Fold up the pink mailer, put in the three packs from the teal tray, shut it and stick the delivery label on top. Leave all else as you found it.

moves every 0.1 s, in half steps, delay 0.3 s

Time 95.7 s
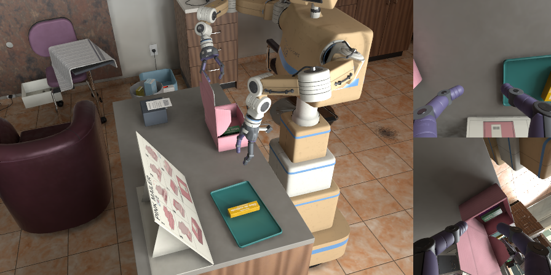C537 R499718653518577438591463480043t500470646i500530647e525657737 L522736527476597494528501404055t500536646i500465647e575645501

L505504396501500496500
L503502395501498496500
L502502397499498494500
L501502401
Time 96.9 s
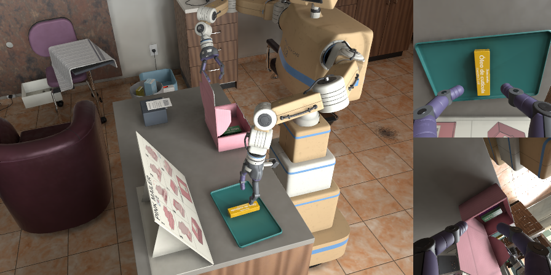C537 R499719653518577438591463480043t500470646i500530647e525657737 L523738483483598495530500405055t500536646i500465647e585649494

hold
hold
hold
L497534500t500495500i500505500
L491566498
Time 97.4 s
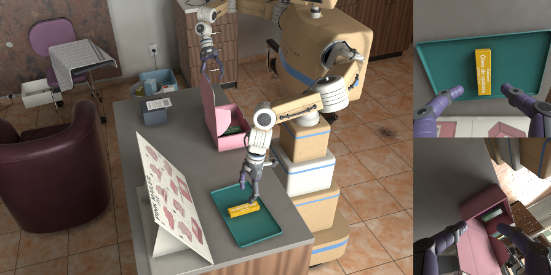C537 R499719652518577438591463480043t500470646i500530647e525657737 L522738483483598495530500405055t500536646i500465647e585649494

L490568497t500495500i500505500
L492550497i500505499
L496538499t500491498i500513497
L497530500t500497499i500504499
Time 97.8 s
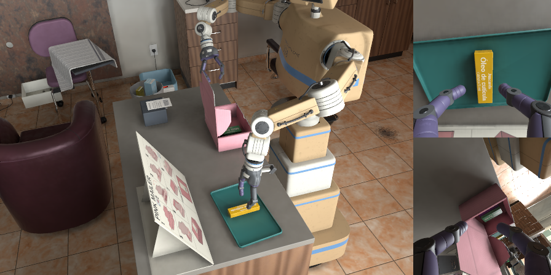C537 R499719653518577438591463480043t500470646i500530647e525657737 L521747483484599495530500405047t500532646i500468647e582653495

L499514502t500501500i500498501
L502502501
hold
Lt500503501i500496501
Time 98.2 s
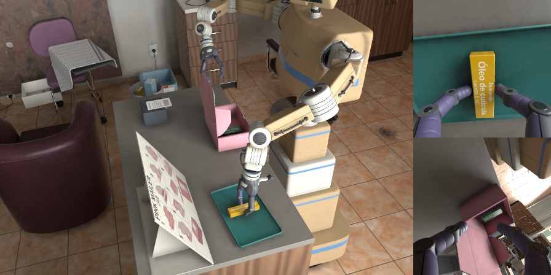C537 R499719652518577438591463480043t500470646i500530647e525657737 L520755482484599495530500405033t500526645i500476645e579659497

Lt500497501i500503501
hold
Lt500496500
Lt500494500i500505500
Lt500494500i500505500
Lt500495500i500505500
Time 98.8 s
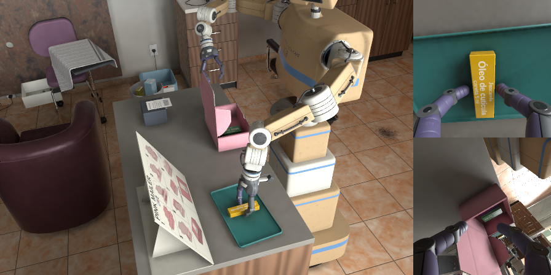C537 R499719653518577438591463480043t500470646i500530647e525657737 L519755482483598495530500405038t500528646i500474647e579659497

Lt500494500i500505500
Lt500498500i500502500
Lt500494498i500509497
Lt500490496i500516494
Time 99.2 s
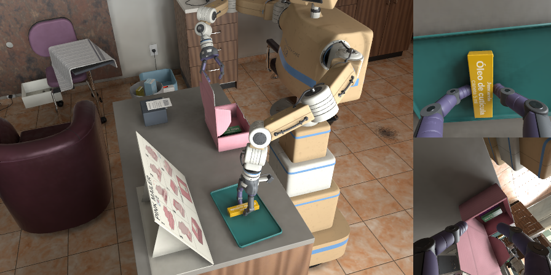C537 R499719653518577438591463480043t500470646i500530647e525657737 L519755482483598495530500405029t500523646i500478647e579659497

Lt500486495i500521492
Li500519493
Li500519493
hold
hold
L503500502
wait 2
L503496502
L504476505
L506454512t500489496i500516494
L512448544500502500500t500493498i500510497
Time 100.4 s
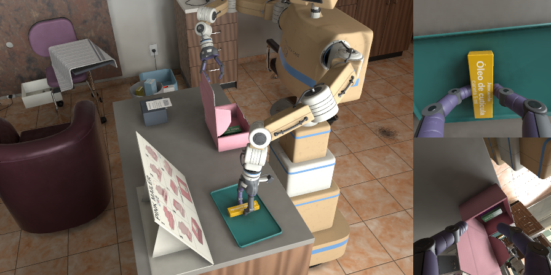C537 R499719653518577438591463480043t500470646i500530647e525657737 L519755482483598494530500405024t500521646i500480646e579659497

L519458579t500494498i500509497
L522466601501502498500t500492498i500511497
L523472609501502498500t500491497i500514496
L524476612t500489496i500516495
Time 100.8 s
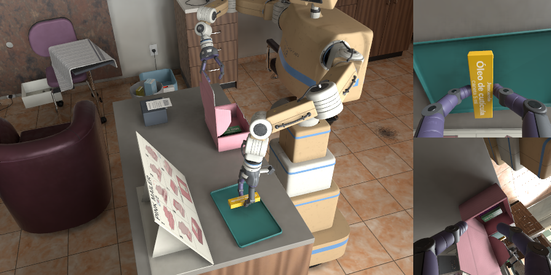C537 R499719652518577438591463480043t500470646i500530647e525657737 L521748488483598495529500404025t500521646i500480646e582655495

L524476615503502500500t500488496i500518494e479480515
L523476614503504500500t500487495i500519493e470480520
L521476613
L520478614501502498500
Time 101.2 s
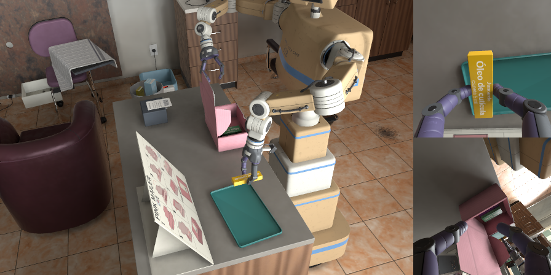C537 R499719653518577438591463480043t500470646i500530647e525657737 L525742510483598495528500404024t500521646i500480646e583652495

L518478613501502498500
L515480614
L512480616501502498500e433480567
L505482614e434468583
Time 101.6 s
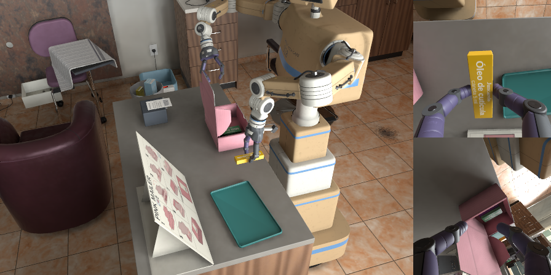C537 R499719653518577438591463480043t500470646i500530647e525658737 L529738534483598495527500404024t500521646i500480646e576648500

L501484613501504498500e438464594
L493488614t500489496i500517494e443476597
L482490611t500490497i500515495e450492598
L469494606t500494498i500510497e457502602
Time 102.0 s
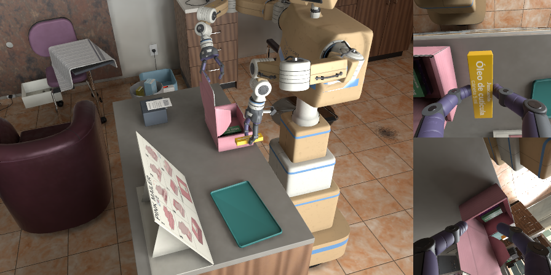C537 R499719653518577438591463480043t500470646i500530647e525658737 L531734558483598496525500403024t500521646i500480646e562643514

L455496598502502501500t500495498i500509497
L436496590
L427496575t500492498i500510497
L451496543t500491497i500512496
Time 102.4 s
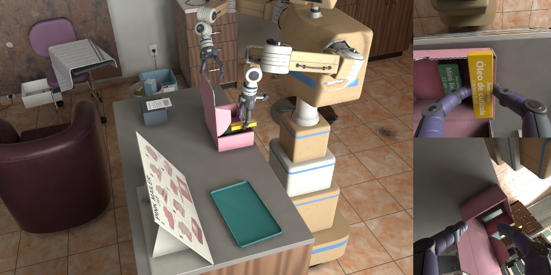C537 R499719653518577438591463480043t500470646i500530647e525658737 L525733581484599496524500403025t500521646i500480646e551640536

Lt500489497i500514495
Lt500491497i500512496
Lt500494498i500508497
L501498498
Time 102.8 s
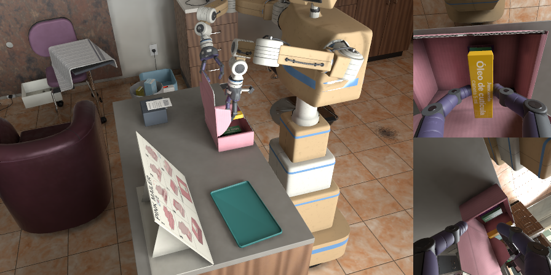C537 R499719653518577438591463480043t500470646i500530647e524657737 L514733595484599496524500403025t500521646i500480646e547642553

Li500509497
L503516500
L504548495
L503564492
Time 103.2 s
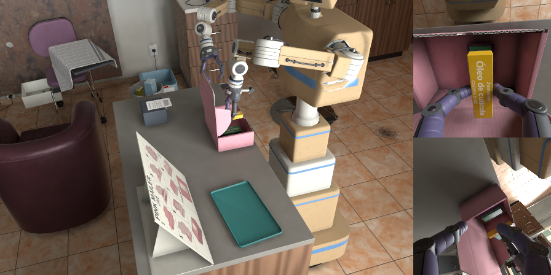C537 R499719653518577438591463480043t500470646i500530647e525657737 L514733594483599497523501403025t500521646i500479646e547642552

L504556495499500502500i500510497
L504544498t500492497i500512496
L503530500t500491497i500514495e497516510
L503518500t500494498i500509497e498510509
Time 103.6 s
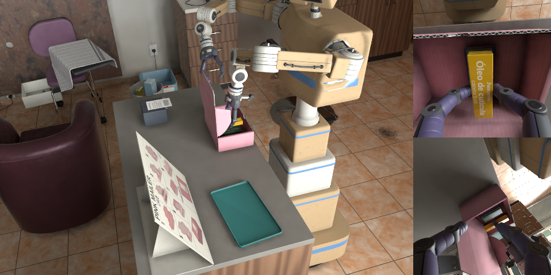C537 R499719653518577438591463480043t500470646i500530647e525657737 L514743594484599496523500403025t500521646i500479646e546648553

Li500510497
Li500509498
Lt500492498i500510497
Lt500494499i500508498
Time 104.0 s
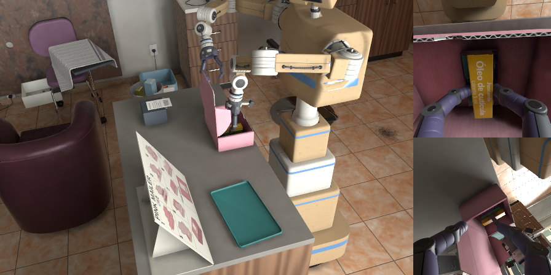C537 R499719653518577438591463480043t500470646i500530647e525657737 L514749594483598496523500403025t500521646i500480646e545652555

R503500490498508496500t500499500 Lt500497499i500504499
R505506474496522489500 Lt500500499i500501500
R506510465492530484500 L504500498t500502500i500498500
R504508461491532481500 Lt500504500i500496500
R503506460490532480500e497516498 L504492498t500510500i500488500
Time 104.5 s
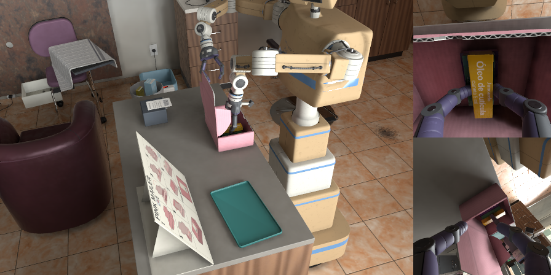C537 R499719652517576437590462478043t500470646i500530647e525658737 L514749594483598496523500403025t500521646i500479646e545653554

R501504461489530477500e495520494 L504478498t500516500i500482501
R500498463489528474500e496520492 L502454497500502500500t500511500i500486500
R499494464490528473500e499522492 L502424497502504501500t500505500i500493500
R498494469490526473500e494520491 L509428492502512504500i500499500
